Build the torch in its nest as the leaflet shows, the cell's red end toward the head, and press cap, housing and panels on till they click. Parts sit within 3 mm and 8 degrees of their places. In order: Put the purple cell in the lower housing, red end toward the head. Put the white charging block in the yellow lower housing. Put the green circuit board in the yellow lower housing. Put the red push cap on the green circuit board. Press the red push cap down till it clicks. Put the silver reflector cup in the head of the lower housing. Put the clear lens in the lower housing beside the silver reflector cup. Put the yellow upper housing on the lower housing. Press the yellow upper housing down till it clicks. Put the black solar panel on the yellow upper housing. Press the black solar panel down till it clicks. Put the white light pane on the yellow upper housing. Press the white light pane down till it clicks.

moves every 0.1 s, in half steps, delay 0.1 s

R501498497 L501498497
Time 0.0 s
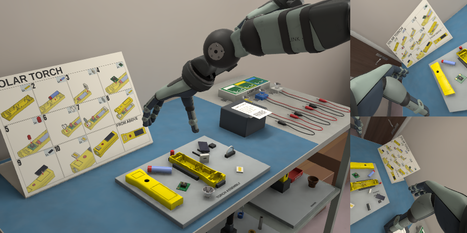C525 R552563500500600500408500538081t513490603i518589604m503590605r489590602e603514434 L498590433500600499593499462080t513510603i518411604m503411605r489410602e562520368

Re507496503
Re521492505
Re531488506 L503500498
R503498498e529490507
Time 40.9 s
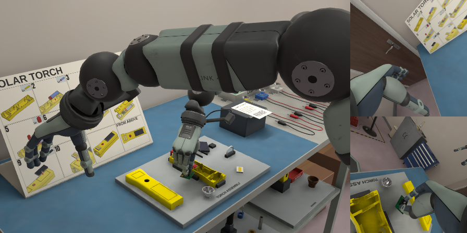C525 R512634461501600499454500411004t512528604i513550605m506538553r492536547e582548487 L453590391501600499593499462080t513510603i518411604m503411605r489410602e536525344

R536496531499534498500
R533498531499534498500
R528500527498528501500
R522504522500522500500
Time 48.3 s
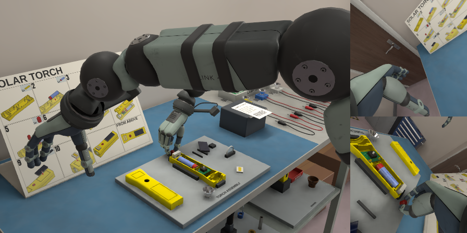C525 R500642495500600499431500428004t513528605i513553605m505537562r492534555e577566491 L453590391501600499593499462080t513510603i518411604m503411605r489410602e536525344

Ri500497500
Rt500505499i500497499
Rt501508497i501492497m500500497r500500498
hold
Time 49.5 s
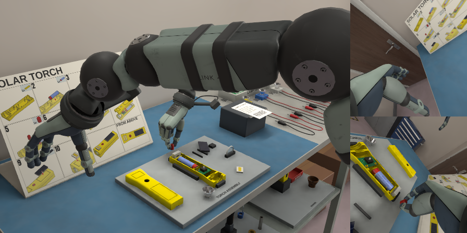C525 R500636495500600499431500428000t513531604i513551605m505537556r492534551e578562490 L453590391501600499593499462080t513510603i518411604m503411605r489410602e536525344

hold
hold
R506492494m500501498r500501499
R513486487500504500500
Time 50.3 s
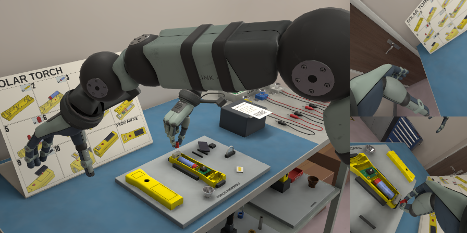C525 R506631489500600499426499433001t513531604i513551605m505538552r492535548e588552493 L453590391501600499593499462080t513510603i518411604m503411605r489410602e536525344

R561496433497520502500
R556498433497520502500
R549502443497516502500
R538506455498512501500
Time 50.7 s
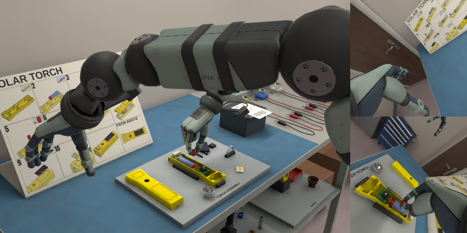C525 R518631475497600497417496444001t513531604i513551605m505538552r492536547e599545494 L453590391501600499593499462080t513510603i518411604m503411605r489410602e536525344

R523506473498508501500
R510506486
hold
R503500498
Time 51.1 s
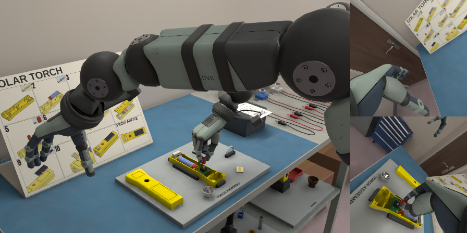C525 R522632471496600497415495448001t513531604i513551605m505538552r492536547e601545495 L453590391501600499593499462080t513510603i518411604m503411605r489410602e535525344

hold
Rt500508498i501491497
hold
hold
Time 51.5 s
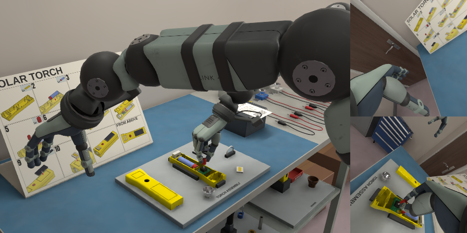C525 R522633470496600496415495448001t513531605i513551605m505538552r492536547e601545495 L453590391501600499593499462080t513510603i518411604m503411605r489410602e536525344

R501502497
R502506496
R502506496498500501500
R503506498
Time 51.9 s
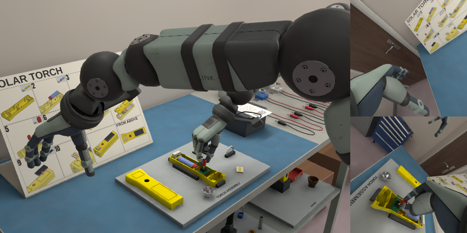C525 R522634470496600496415495448001t512531605i513551605m505538552r492536547e601545495 L453590391501600499593499462080t513510603i518411604m503411605r489410602e536525344

R502508499
R502508499
R501506497
hold
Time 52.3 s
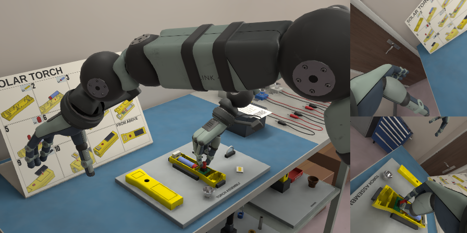C525 R522635470496600495415494448001t512531605i513551605m505538552r492536547e600547496 L453590392501600499593499462080t513510603i518411604m503411605r489410602e536525344

hold
hold
R502500499
hold
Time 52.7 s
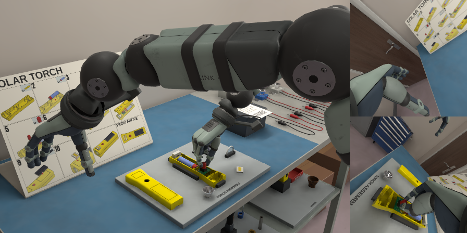C525 R522635470495600496415494448001t512531605i513551605m505538552r492536547e600547496 L453590391501600499593499462080t513510603i518411604m503411605r489410602e536525344

hold
hold
Rt501507498i501494498
Rt500502499i500498499
Rt500499500i500501500
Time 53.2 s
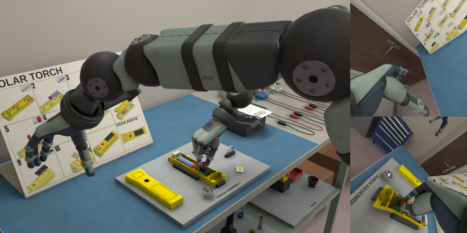C525 R522636470495600496415494448001t512531605i513551605m505538552r492536547e600547496 L453590391501600499593499462080t513510603i518411604m503411605r489410602e535525344

hold
Rt500499500
Rt500499500i500501500
Rt500497500i500503500
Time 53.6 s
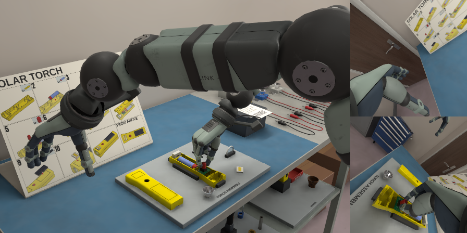C525 R522636470496600496415494448004t512529605i513552605m505538552r492536547e600547496 L453590391501600499593499462080t513510603i518411604m503411605r489410602e535525344

Rt500491500i499507500m500499502r500499502
Ri500506500m500500504r500499504
Rt501494500i500503500m500500505r500499504
Rm500500505r500499505
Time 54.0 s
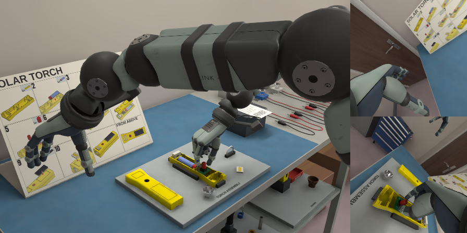C525 R522636470496600496415494448014t512522605i513559605m505538555r492535550e600547496 L453590391501600499593499462080t513510603i518411604m503411605r489410602e536525344

Ri500499500m500500505r500499504
R502496499m500500502r500499504
R502490499m500500502
R501482497
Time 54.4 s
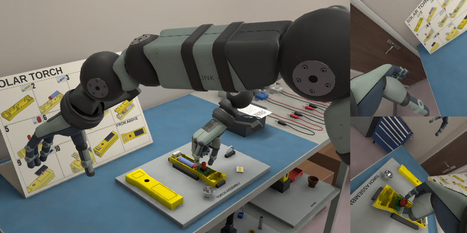C525 R522635470496600496415494448015t513521605i513558605m506537560r492534555e600546496 L453590391501600499593499462080t513510603i518411604m503411605r489410602e536525344

R496478493502500499500
R491480489505500497500m500500501
R483488485506500494500m500500501
R479496483507500493500
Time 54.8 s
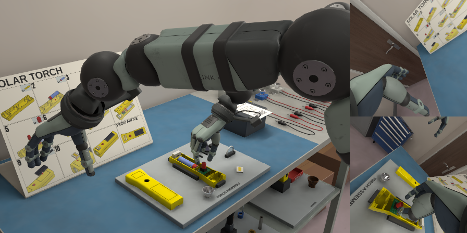C525 R521632469497600497415496448015t513521605i513558605m506537561r492533555e600544494 L453590392501600499593499462080t513510603i518411604m503411605r489410602e536525344

R484504487
R493508493m500499501
R500512500502500499500
R502518503t500501500
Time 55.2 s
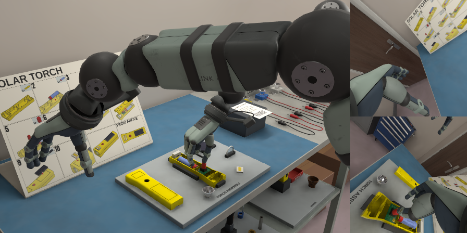C525 R517632467500600500414500448015t513520605i513558605m506537562r492533555e594543490 L453590391501600499593499462080t513510603i518411604m503411605r489410602e536525344

R503526505
R502532506t499501500
R504534507
R506538508t498502500
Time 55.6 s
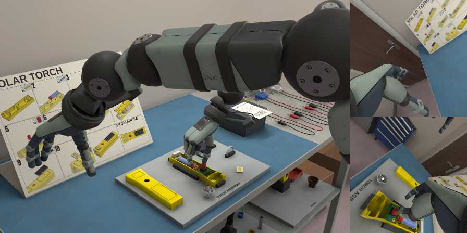C525 R517633467500600501415501448015t514520604i513558605m506536562r492533555e593543490 L454589391500600499593500462080t513510603i518411604m503411605r489410602e535525344

hold
Rt497502500
Rt497502500
Rt496503501
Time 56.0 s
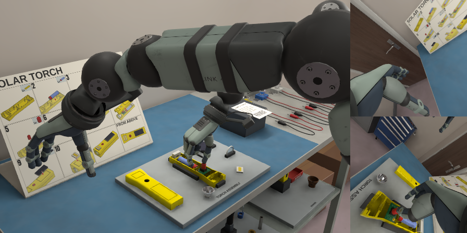C525 R517633468501600502415502448015t514520604i513558605m506536562r492533555e592543490 L454589391500600499593499462080t513510603i518411604m503411605r489410602e535525344

R505530504
R505522504
R507510503t495503500
R509498503t495500500i500502500
R520486508t495498500i500503500e529500514
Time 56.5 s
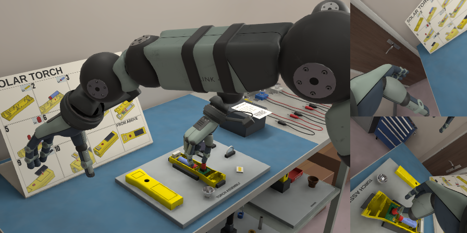C525 R517633468502600502415502448013t513522605i513558605m506536562r492533555e593543490 L453590391501600499593499462080t513510603i518411604m503411605r489410602e535526344

R531474513
R532472512t502497500
R525480512498500501500t503498500
R513490506
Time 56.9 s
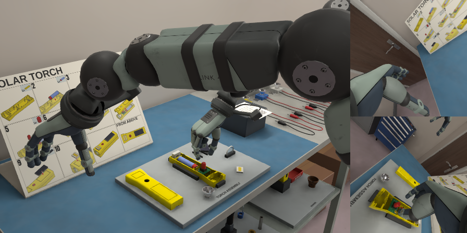C525 R523628471501600501414501448017t511519605i513561605m506536562r492533555e602541492 L453589391500600499593499462080t513510603i518411604m503411605r489410602e536525344

hold
hold
hold
hold
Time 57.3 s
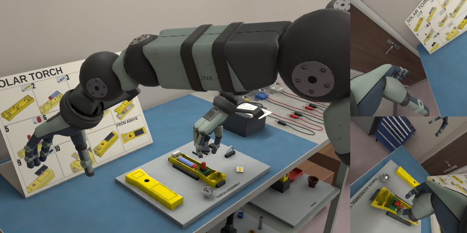C525 R523628471501600500414501448018t512518605i513561605m506536562r492533555e602541493 L453590391501600499593499462080t513510603i518411604m503411605r489410602e536525344

hold
hold
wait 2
R502500496497500499500t501503500i500498500
R503502493491498501500t501506500i500495500
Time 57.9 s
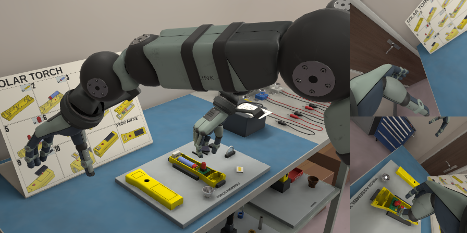C525 R523628471501600500414501448018t512518605i513561605m506536562r492533555e602541493 L453590391501600499593499462080t513510603i518411604m503411605r489410602e536525344

R504504488482498502500
R505508482474496501500t500506500i500495500
R505510479468494500500t500502500
R505512475464494500500t501512497i502488497m500500499r500500499
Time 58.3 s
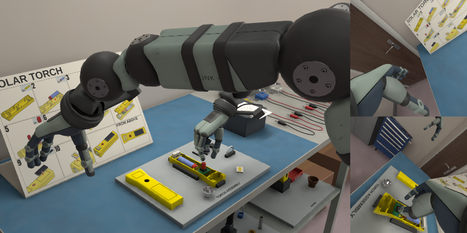C525 R524629467501599485416492447009t513525605i513556605m506536562r492533555e603545496 L453590391501600499593499462080t513510603i518411604m503411605r489410602e536525344

R505512472462496501500t500501500i500499500m499500500r500501500
R507512474461496500500t500506498i500495498
R505512472461494500500t501515494i502486494m500500498r500500498
R505516472464494500500t499497501i499502501m500500501r500499500
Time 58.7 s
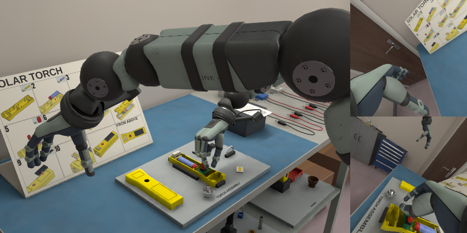C525 R525631461502591458418478448000t513531603i514549604m505536562r492534555e604556501 L453590392501600499593499462080t513510603i518411604m503411605r489410602e536525344

R507516474470496498500m500500501
R506514477477498498500r500500501
R503512483487498499500
R502508489493498500500i500501500
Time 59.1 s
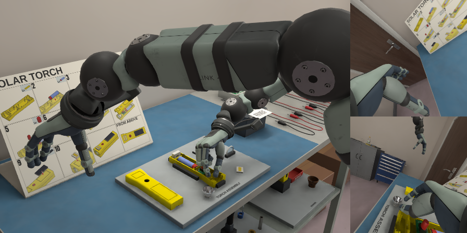C525 R525635456505580440419468451004t512527605i513552605m505536563r492534555e602567504 L453590392501600499593499462080t513510603i518411604m503411605r489410602e536525344

R502502492
hold
hold
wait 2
R501502494
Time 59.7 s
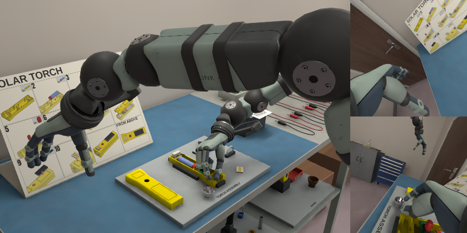C525 R526635455505579439419467451005t512527605i513552605m505536563r492534555e601568504 L453590392501600499593499462080t513510603i518411604m503411605r489410602e536525344

R501506490501500502500
R499512484
R498516479499500503500
R501518480
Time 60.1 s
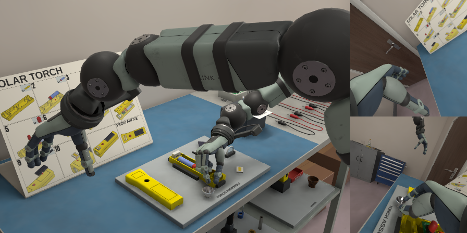C525 R525637453504579439420466451005t512527605i513552605m505536563r492534555e600568504 L453590392501600499593499462080t513510603i518411604m503411605r489410602e536525344

R503516483
R503510486
R501506490
hold
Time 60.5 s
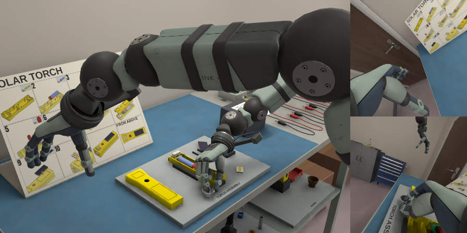C525 R525641449504579439420466451005t512527605i513552605m505536563r492534555e598570503 L453590392501600499593499462080t513510603i518411604m503411605r489410602e536525344

hold
R502498499t500503500i500499500
Rt500506499i500496500
hold
Rt500506500i500495500
Ri500495500
